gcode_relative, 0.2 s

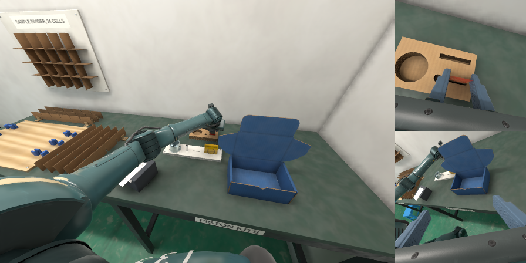R 280 -314 329, 54 67 -52, 56 -74 -37, 110. L 727 180 63, 62 14 -77, 21 -98 0, 35. Base. Head 22 36. Camera 111 33 497, 76 30 -58, 37 -93 0

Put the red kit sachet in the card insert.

T2 G91 G1 X0.5 Y0.3 Z-5.2 A0.0 B0.0 C0.0 S31.2
